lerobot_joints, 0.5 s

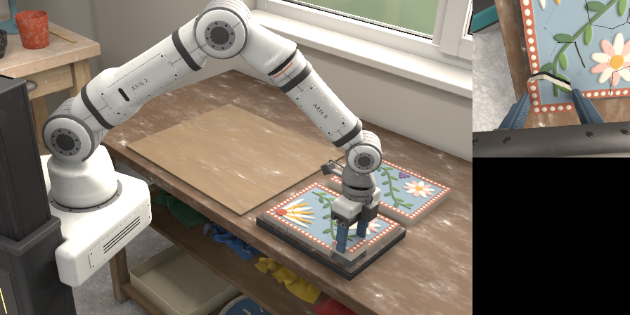R joints 70 48 88 0 44 -143, 269 -567 73, 0 0 -100, 95 -30 0, 63. Torso joints 527. Base. Camera -742 -825 873, 76 41 -51, 48 -88 1
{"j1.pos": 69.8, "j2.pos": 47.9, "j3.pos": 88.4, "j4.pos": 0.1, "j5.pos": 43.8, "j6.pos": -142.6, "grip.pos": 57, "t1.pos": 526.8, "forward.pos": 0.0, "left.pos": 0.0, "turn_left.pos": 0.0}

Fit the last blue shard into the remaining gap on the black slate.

{"j1.pos": 69.8, "j2.pos": 48.3, "j3.pos": 88.6, "j4.pos": 0.2, "j5.pos": 43.3, "j6.pos": -142.5, "grip.pos": 47, "t1.pos": 526.8, "forward.pos": 0.0, "left.pos": 0.0, "turn_left.pos": 0.0}
